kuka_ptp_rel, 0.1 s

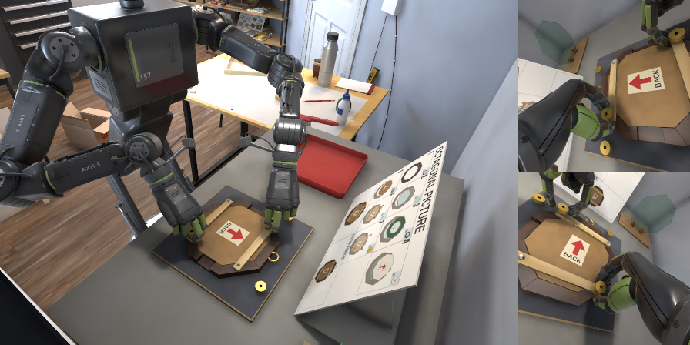R joints 32 47 -44 122 28 -83 53, 457 -201 57, 0 1 -100, 100 0 0, 27, tips 15 26 124, 24 68 126, 6 68 125, -10 41 62, -22 40 56. L joints 74 15 -85 68 76 -48 -2, 579 -39 57, 0 0 -100, -57 82 0, 28, tips 15 -25 124, 23 -68 126, 6 -68 125, -10 -40 62, -21 -39 57. Torso joints 462. Base. Camera 876 -457 632, -50 59 -64, 75 67 4

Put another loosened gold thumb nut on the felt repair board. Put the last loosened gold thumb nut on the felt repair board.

R: PTP_REL {A1 -0.22, A2 -0.67, A3 -0.10, A4 0.09, A5 -1.56, A6 -1.37, A7 1.83}
R: GRIP(27.7)
R: SET_middle({middle_x 1.0, middle_y 0.4, middle_z 0.0})
L: PTP_REL {A1 -0.51, A2 -2.17, A3 2.49, A4 -5.69, A5 6.08, A6 -4.05, A7 -14.07}
L: GRIP(27.7)
L: SET_ring({ring_x 0.0, ring_y 0.4, ring_z 1.1})
L: SET_little({little_x -0.3, little_y 0.2, little_z 1.4})
